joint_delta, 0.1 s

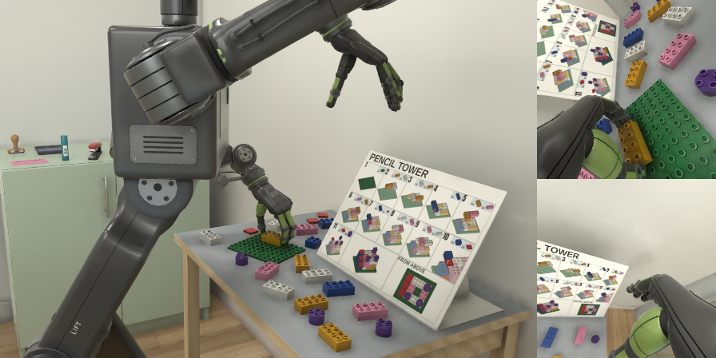R joints 119 9 -86 115 84 -96 105, 357 55 427, 0 0 -100, 100 0 0, 96, tips 15 -12 123, 21 106 124, 4 106 125, -13 107 122, -28 104 102. L joints -49 22 33 121 68 -57 -65, 204 375 33, 10 10 -99, -78 62 -1, 57, tips 15 -8 124, 23 -80 125, 6 -81 125, -10 -42 56, -22 -42 50. Torso joints 472. Base. Camera 182 -990 549, 0 97 -26, 100 1 3

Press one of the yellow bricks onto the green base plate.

L501501497493503501494485t503463492i498520497m500518495r500500500l500500500
